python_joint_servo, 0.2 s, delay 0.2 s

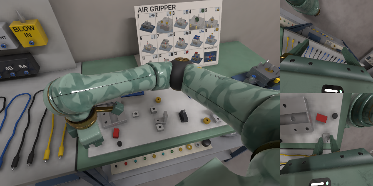R joints 77 13 -78 112 119 -130 52, 377 -2 902, 0 0 -100, -100 2 0, 23. L joints 37 146 -23 131 162 -86 32, 268 411 1123, 0 0 -100, 0 100 0, 110. Torso joints 285. Base. Head -29 49. Camera 156 -37 1317, 58 -32 -75, -48 -88 0
right.servo_j([1.352, 0.233, -1.367, 1.953, 2.077, -2.271, 0.912])
right.gripper.move(0.023)
left.servo_j([0.650, 2.546, -0.405, 2.286, 2.834, -1.493, 0.563])
left.gripper.move(0.110)
torso.move(0.285)
base.move(0.000, 0.000, 0.000)
head.move(-0.498, 0.850)

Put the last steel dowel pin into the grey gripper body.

right.servo_j([1.348, 0.233, -1.368, 1.955, 2.072, -2.269, 0.912])
right.gripper.move(0.000)
